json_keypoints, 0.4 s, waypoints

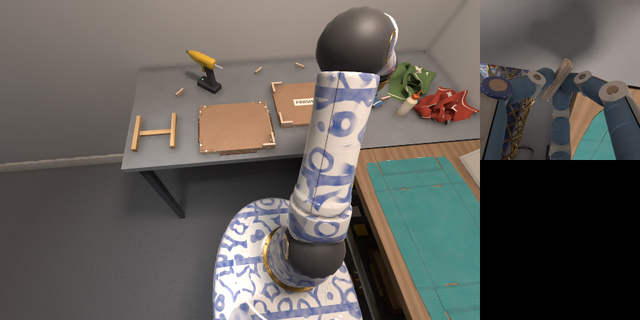R 451 -249 87, 0 2 -100, -35 -94 -2, 6, tips 0 -14 146, 5 6 145, -8 6 145. Base. Head -6 60. Camera 6 144 703, 49 -5 -87, -10 -100 0
{"arm": {"points": [450.5, -251.2, 207.3, 455.2, -237.2, 87.6, 446.2, -261.2, 87.1], "thumb": [0.0, -14.3, 146.5], "index": [5.4, 6.0, 145.3], "middle": [-8.1, 6.2, 145.0]}, "base": [0.0, 0.0, 0.000], "head": [-0.099, 1.052]}

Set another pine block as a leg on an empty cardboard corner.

{"arm": {"points": [454.0, -125.1, 227.6, 448.6, -110.7, 108.2, 451.9, -130.4, 107.3], "thumb": [0.0, -8.4, 144.0], "index": [2.3, 1.9, 143.3], "middle": [-5.2, 3.1, 143.3]}, "base": [0.0, -0.1, 0.000]}
